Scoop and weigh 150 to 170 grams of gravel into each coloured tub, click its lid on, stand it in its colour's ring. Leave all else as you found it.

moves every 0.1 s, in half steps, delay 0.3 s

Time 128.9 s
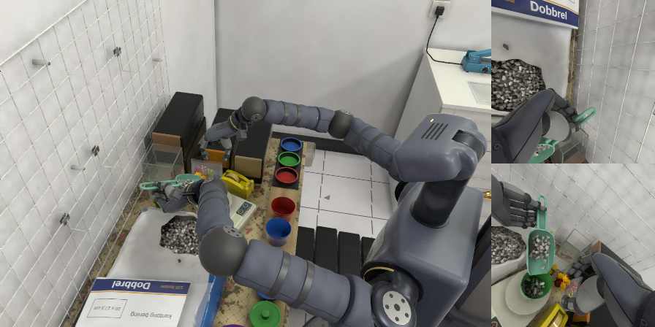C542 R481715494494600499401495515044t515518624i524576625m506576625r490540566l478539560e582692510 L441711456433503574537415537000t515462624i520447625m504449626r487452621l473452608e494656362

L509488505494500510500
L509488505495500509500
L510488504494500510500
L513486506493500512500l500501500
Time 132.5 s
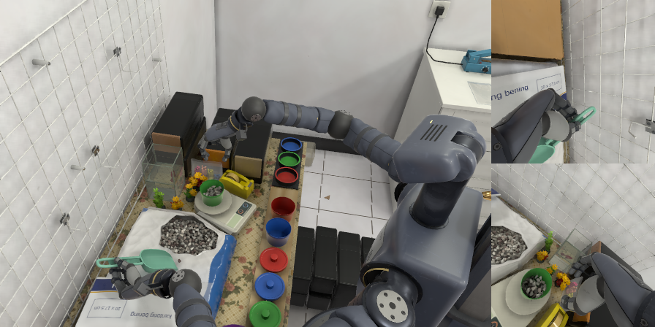C542 R481714494494600499401495515044t515518624i524576625m506576625r490540566l478539560e582692510 L424719394435498576550425542000t515462624i520447625m504449626r487452620l473453608e499678301

L522500530
L520500529
L519498530
L519498530
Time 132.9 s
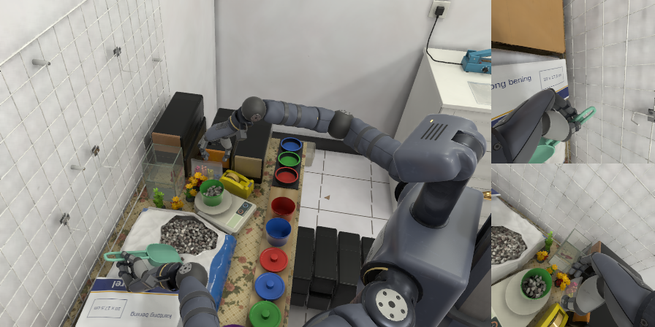C542 R481715494494600499401495515044t515518624i524576625m506576625r490540566l478539560e582692510 L428719400435498576550425542000t515462624i520447625m504449626r487452620l473453608e496678305

L521498531e489492526
L515488533498504503500
L511476535496510510500
L506466536494514513500
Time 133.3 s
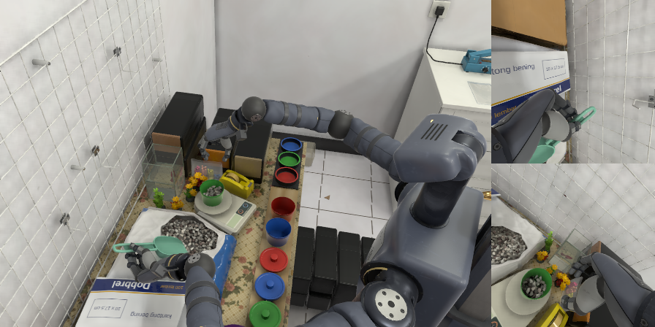C542 R481715494494600499401495515044t515518624i524576625m506576625r490540566l478539560e582692510 L432719406435499576550425542000t515462624i520447625m504449626r487452620l473453608e494678310

L503460537493516515500
L501464529494514513500
L502476520495510509500
L501488510
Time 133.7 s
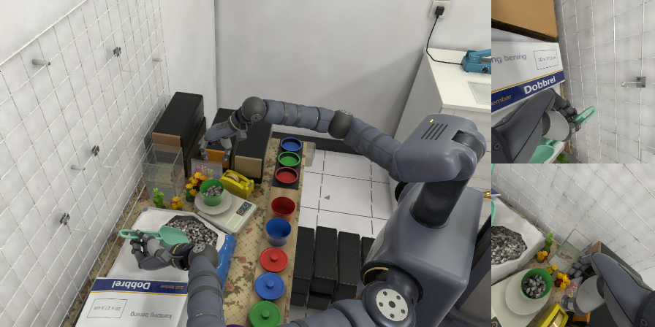C542 R481715494494600499401495515044t515518624i524576625m506576625r490540566l478539560e582692510 L434712414442496581560431540000t515462624i520447625m504449626r487452620l473453608e493676314

L501496503
hold
hold
L494500510500508500500
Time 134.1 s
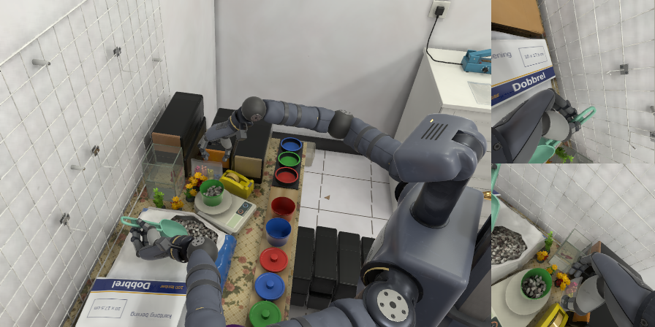C542 R481715494494600499401495515044t515518624i524576625m506576625r490540566l478539560e582692510 L434709417446496584565434539000t515462624i520447625m504449626r487452620l473453608e492675315

L486500522501518503500e499516497
L479502538501530503500e497520501
L470504552501540503500t502471487l500499500e493516515
L470500564500548504500e489512529
L473504566500550504500e487508539
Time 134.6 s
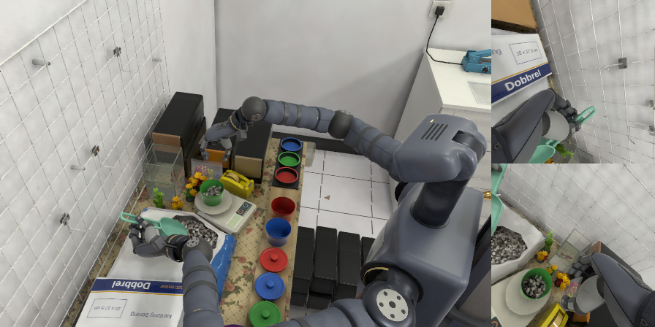C542 R481715494494600499401495515044t515518624i524576625m506576625r490540566l478539560e582692510 L432710422457496590570435530000t515462624i520447625m504449626r487452620l473453608e492677315

L480502567500550504500e485488559
L484504568500550504500e486464580
L487502563501548506500e489452597
L492502554502542508500e492470596
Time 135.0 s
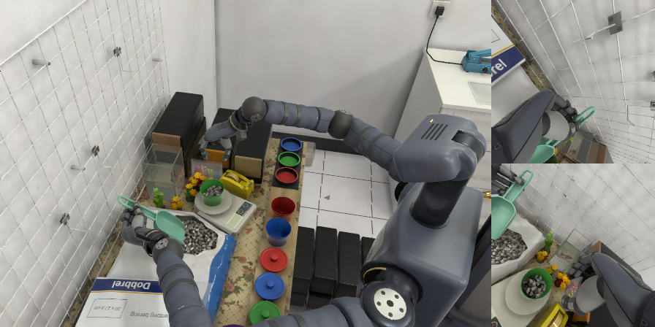C542 R481715494494600499401495515044t515518624i524576625m506576625r490540566l478539560e582692510 L427710436491495599578437504000t515462624i520447625m504449626r487452620l473452608e489678323

L501520536502530508500e496510559
L508538517500518507500
L513546501501508506500
L518542494502502504500
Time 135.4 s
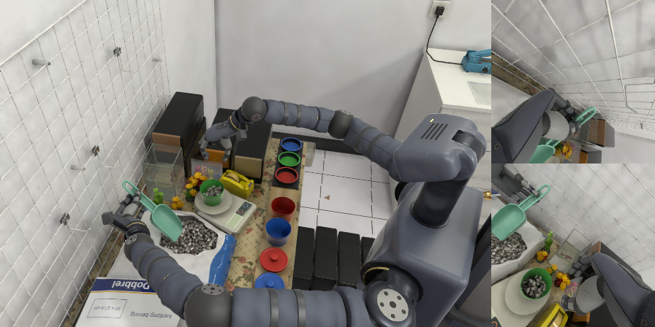C542 R481715494494600499401495515044t515518624i524576625m506576625r490540566l478539560e582692510 L426711447520494598578441481000t515462624i520447625m504449626r487452620l473452608e488672339

L518540490500498500500i499518491
L516536486499496497500
L513536482496492491500
L509534477494486487500
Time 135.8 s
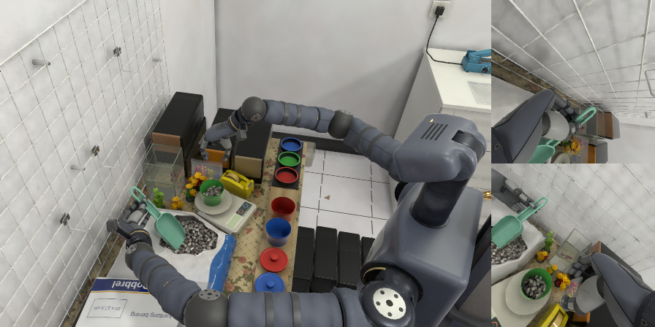C542 R481715494494600499401495515044t515518624i524576625m506576625r490540566l478539560e582692510 L430721447525494597579444476000t515462624i520447625m504449626r487453620l473452608e487680341

L510526473494480487500
L514520469496476488500t499471486i497520490
L522514469498474492500
L529508468499474494500
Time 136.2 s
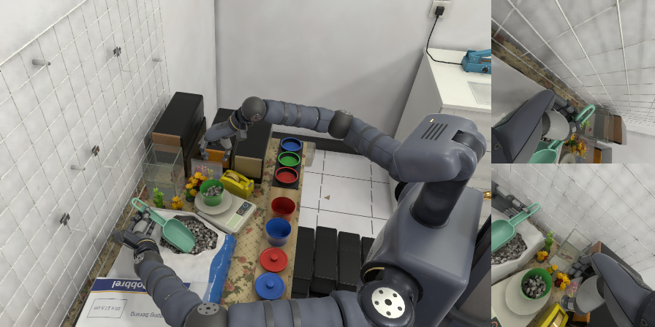C542 R481715494494600499401495515044t515518624i524576625m506576625r490540566l478539560e582692510 L432728443514495599576436486000t518462624i522446626m504450625r488455619l473452608e487684333

L532502468498474499500
L534500472500476500500
L536500484502482501500
L535504496501490498500e517544487
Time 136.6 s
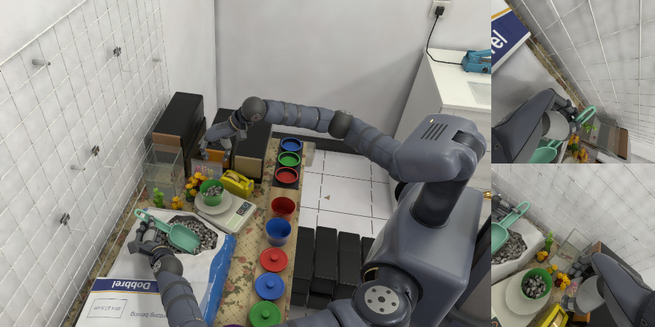C542 R481715494494600499401495515044t515518624i524576625m506576625r490540566l478539560e582692510 L437730436495497600574433502000t517462624i523446625m504450625r488454620l473452608e492700319

L527512505500498493500
L517520511500504488500
L508524514499506483500
L503528514498506480500t498471486m500506497
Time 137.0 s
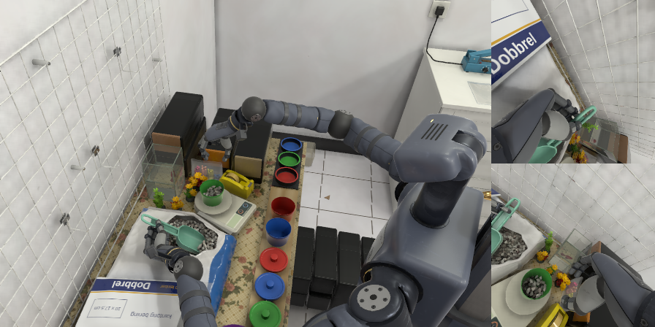C542 R481715494494600499401495515044t515518624i524576625m506576625r490540566l478539560e582692510 L442730434486497599573432508000t517462624i523447625m504450625r488453620l473452608e495708315

L500526512499506483500
L498522511500506486500
L497518508500504486500
L493512507500502486500
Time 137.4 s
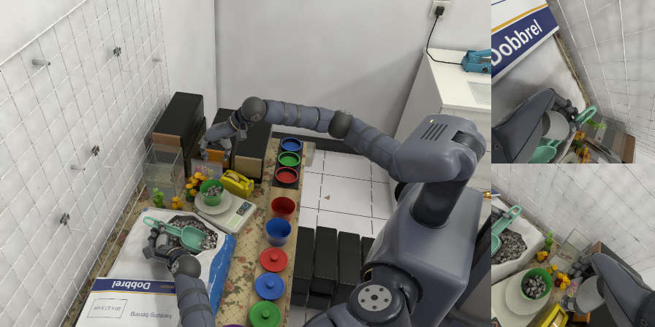C542 R481715494494600499401495515044t515518624i524576625m506576625r490540566l478539560e582692510 L442735436488499599564424507000t517462624i523447625m504450625r488453620l473452608e494706317

L486510508502500482500
L478506505502500478500
L470506503500496477500
L466506498500494477500i497517492l502501500e491478523
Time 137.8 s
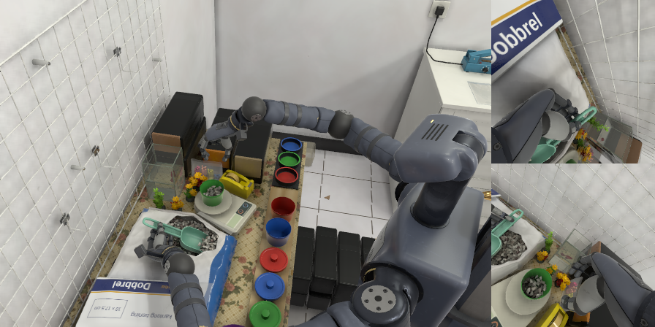C542 R481715493494600499401495515044t515518624i524576625m506576625r490540566l478539560e582692510 L441737437490502600554416507000t516462624i523448625m504450626r487452620l473452608e492700320

L469506493500492477500e495482511
L472508485500488477500
L476510483501486475500
L479510477501484475500
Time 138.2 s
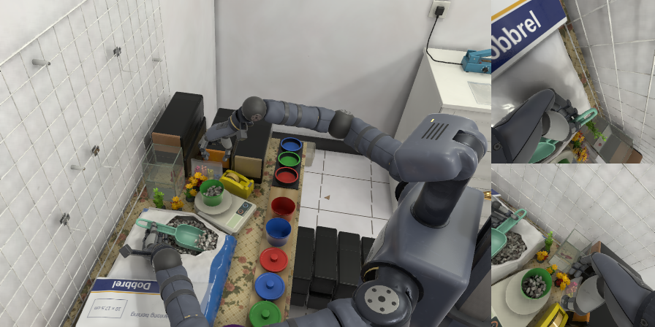C542 R481714494494600499401495515044t515518624i524576625m506576625r490540566l478539560e582692510 L436737437489504599541409509000t515462624i521448625m504449626r487452621l473451609e490696324

L484508473501482475500r502508496l499500500
L487506471502482473500
L496504469503482472500
L500500469503482472500
